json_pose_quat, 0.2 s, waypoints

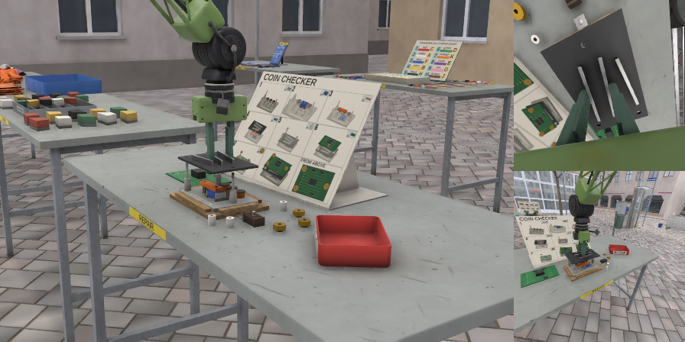R 877 84 951, 0 0 -100, -99 15 0, 32. Base. Camera 264 -1069 1245, 51 83 -24, 85 -52 0
{"arm": {"position": [0.877, 0.084, 0.951], "rotation": [0.000, -0.653, 0.757, 0.001], "gripper": 0.032}, "base": [0.000, 0.000, 0.000]}

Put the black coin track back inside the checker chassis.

{"arm": {"position": [0.878, 0.084, 0.949], "gripper": 0.020}}
